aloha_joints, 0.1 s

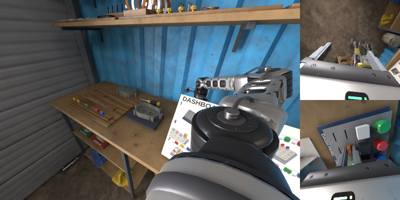R joints 81 113 -107 73 -79 68 -42, 137 -700 59, 0 0 -100, -1 -100 0, 16. L joints -9 127 29 112 130 -90 35, 340 301 354, 0 0 -100, 0 -100 0, 110. Torso joints 462. Base. Head -58 32. Camera 87 -76 507, 45 -72 -53, -85 -53 0
[-0.149, 2.220, 0.506, 1.962, 2.276, -1.575, 0.612, 1.00, 1.417, 1.964, -1.864, 1.268, -1.370, 1.178, -0.733, 0.14, 0.462, 0.000, 0.000, 0.000, -1.013, 0.559]

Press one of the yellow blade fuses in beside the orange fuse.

[-0.149, 2.219, 0.505, 1.962, 2.276, -1.576, 0.612, 1.00, 1.403, 1.978, -1.819, 1.283, -1.381, 1.208, -0.725, 0.14, 0.462, 0.000, 0.000, 0.000, -1.011, 0.559]
